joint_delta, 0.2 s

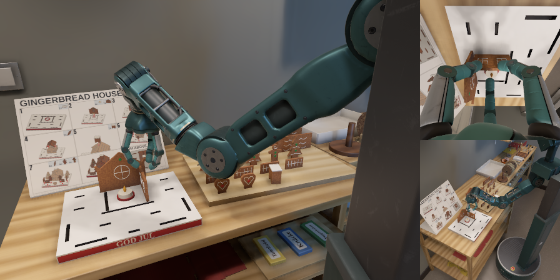R joints -60 41 86 -34 -104 -126, 388 424 115, -2 8 -100, -99 14 3, 33, tips 0 -25 153, 21 12 153, -21 12 153. Torso joints 635. Base. Camera -325 243 448, 93 0 -36, -1 -100 -2

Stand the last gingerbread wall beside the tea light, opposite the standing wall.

R547522502494481475501t500500500i501500500m499500500 B500500500
